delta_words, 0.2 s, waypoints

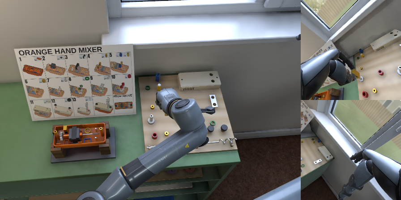R 521 606 579, 0 100 0, -40 0 92, 96, tips 17 -13 122, 29 106 123, 6 107 125, -18 107 121. L 89 833 495, -8 99 11, 34 13 -93, 4, tips 16 -33 123, 25 -60 125, 6 -45 63, -14 -43 56. Camera 1011, 3 84 53, 100 -4 0

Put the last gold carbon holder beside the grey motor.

R right 0 tipaway 0t500500500i500500500 L left 49 up 11 near 14 tipleft 1 close 4t503488497i499512496m500500500r500500500
